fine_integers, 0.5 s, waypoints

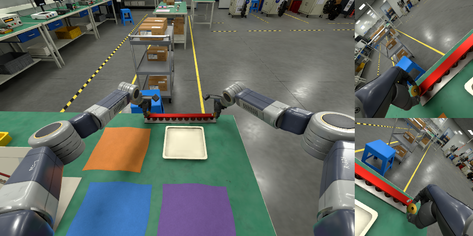R 724 -204 72, 0 0 -100, 100 -2 0, 13, tips 15 28 124, 15 66 125, 7 45 62, -10 43 56, -22 42 51. L 750 161 57, 0 0 -100, -99 17 0, 13, tips 12 -27 125, 17 -66 125, 7 -44 70, -10 -41 62, -22 -40 56. Base. Head 0 43. Camera 118 0 610, 73 0 -68, 0 -100 0
72376,-20409,7227,-22431,-21902,1,1294,1474,2774,12429,1504,6611,12546,670,4524,6248,-985,4291,5555,-2176,4158,5122,74978,16126,5748,20208,-24025,-66,1273,1243,-2727,12469,1703,-6563,12536,690,-4438,6990,-1000,-4141,6156,-2184,-4006,5557,0,0,0,4,7495

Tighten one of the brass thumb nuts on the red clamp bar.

72377,-20399,7239,-22431,-21901,1,0,1537,3759,12211,1618,5686,12351,671,4451,6327,-996,4313,5515,-2140,4158,5131,74987,16160,5716,20206,-24030,-73,0,521,-4322,12287,2460,-5171,12254,685,-4444,6922,-1009,-4151,6127,-2153,-4004,5556,-20,6,1,23,7497
